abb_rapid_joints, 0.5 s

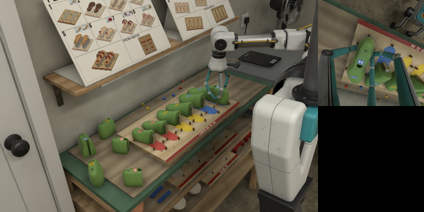R joints 76 76 -77 111 85 -87 -49, 506 -451 65, 0 1 -100, 12 99 1, 32, tips 0 -54 199, 7 4 196, 0 5 199. Torso joints 319. Base. Camera -147 606 785, 59 -61 -53, -74 -67 -5
MoveAbsJ [76.2,76.5,-77.4,111.2,85.0,-87.2,-48.8], vmax, fine, tool0;
g_MoveTo 32.0;
Set_thumb [0.0,-53.7,198.7];
Set_index [7.3,4.0,196.4];
Set_middle [-0.5,5.1,198.7];
Set_torso [319.0];
Set_base [0.0,0.0,0.0];

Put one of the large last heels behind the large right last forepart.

MoveAbsJ [75.9,76.5,-77.6,111.2,84.7,-86.7,-48.6], vmax, fine, tool0;
g_MoveTo 40.1;
Set_thumb [0.0,-59.5,198.7];
Set_index [13.5,7.5,197.2];
Set_middle [-6.4,7.7,199.0];
Set_base [0.0,0.2,0.0];
